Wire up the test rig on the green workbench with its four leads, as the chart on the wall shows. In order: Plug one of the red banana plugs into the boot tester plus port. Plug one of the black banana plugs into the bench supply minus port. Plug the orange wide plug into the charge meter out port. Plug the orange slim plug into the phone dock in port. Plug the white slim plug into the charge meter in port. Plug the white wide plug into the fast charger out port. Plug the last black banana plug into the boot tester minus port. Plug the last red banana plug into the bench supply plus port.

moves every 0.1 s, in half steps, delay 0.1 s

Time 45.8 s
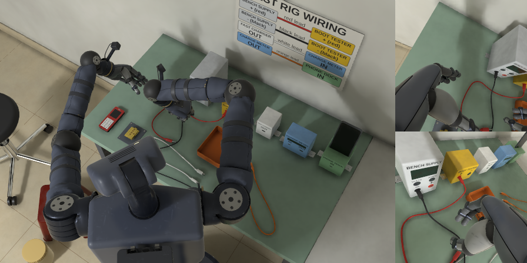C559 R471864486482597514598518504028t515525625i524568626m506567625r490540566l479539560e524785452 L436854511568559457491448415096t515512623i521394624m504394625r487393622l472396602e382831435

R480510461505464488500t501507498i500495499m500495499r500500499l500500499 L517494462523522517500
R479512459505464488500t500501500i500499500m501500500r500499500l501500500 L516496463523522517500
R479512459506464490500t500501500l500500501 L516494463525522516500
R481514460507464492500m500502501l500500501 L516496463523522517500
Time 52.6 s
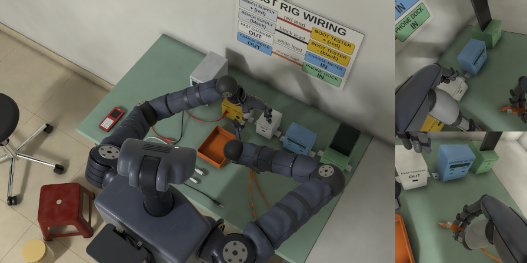C559 R538870439480596519598519509003t516537624i524556625m506555625r490541557l479541552e583793383 L541853468501596472409489461096t515512623i521394624m504394625r487393622l472396602e445838469

R538486499499518535500
R538488499501518534500r500501499l500501499
R537488497503518533500
R539492496503518533500
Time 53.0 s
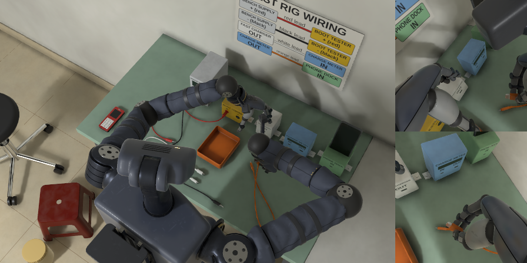C559 R545867439459588523590543496004t516537624i523556625m507555625r490542557l478541551e592794369 L540853468501596472409489460096t515512623i521394624m504394625r487393622l472396602e445838469

R538496494505518532500
R539498496507518533500
R538502494507518533500
R538504494509518532500
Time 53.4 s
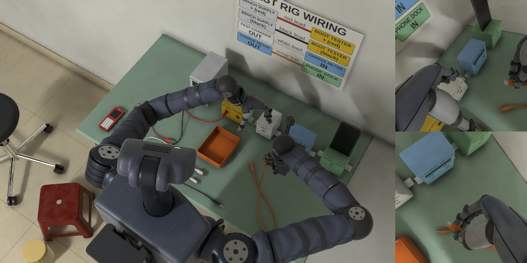C559 R553865438442575532576564486004t516537624i523556625m507555625r490542556l478542551e597798356 L540853468501596472409489460096t515512623i521394624m504394625r487393622l472396602e445838469

R538508494512518532500
R538510494512518532500
R537514492514518531500
R535516493515520530500
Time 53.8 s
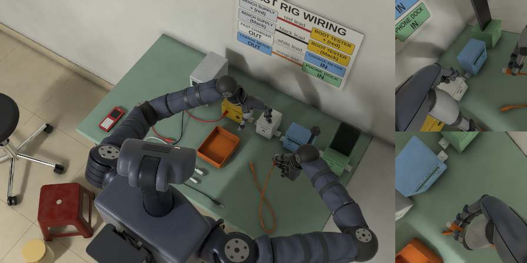C559 R561866437432557546556581483004t516537624i523556625m507555625r490542556l478542551e599804343 L540853467501596472409489460096t515512623i521394624m504394625r487393622l472396602e445838469

R538516494514520529500
R535518493514518529500
R534518494517518529500
R534518494516518528500
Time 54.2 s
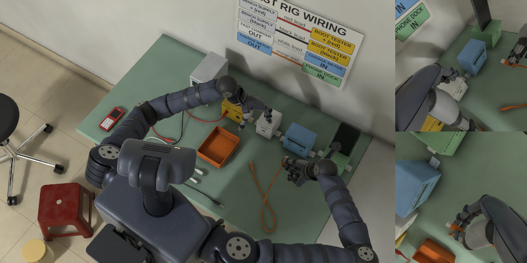C559 R568868437429535561534593486004t516537624i523556625m507555625r490542556l478542551e599809333 L540853467501596472409489460096t515512623i521394624m504394625r487393622l472396602e445838469

R529514495513514523500
R519510496509510516500m499494497r500501500
R508506498505506509500t501510497
R502502499
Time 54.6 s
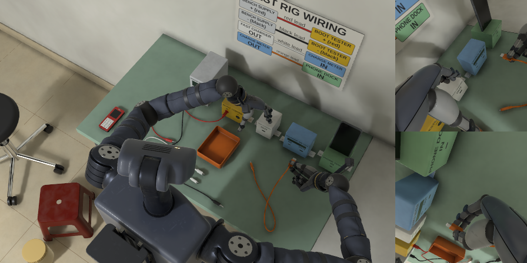C559 R575871436431517571517598492004t516537624i523556625m507555625r490543556l478542551e598814327 L541853467501596472409489460096t515512623i521394624m504394625r487393622l472396602e445838469

R500500500
hold
hold
hold
R504512511
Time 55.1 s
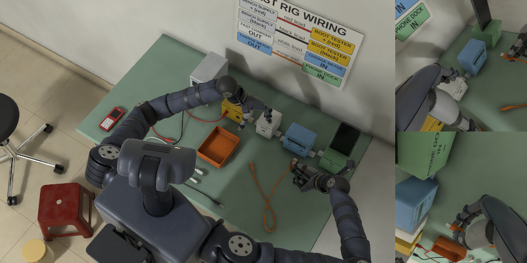C559 R575871436432516571515599493004t516537624i523556625m506555625r490543556l478542551e598815326 L541853467501596472409489460096t515512623i521394624m504394625r487393622l472396602e445838469

R511526524502498499500
R518540531502496499500
R521544536502494499500
R521536536e494522550
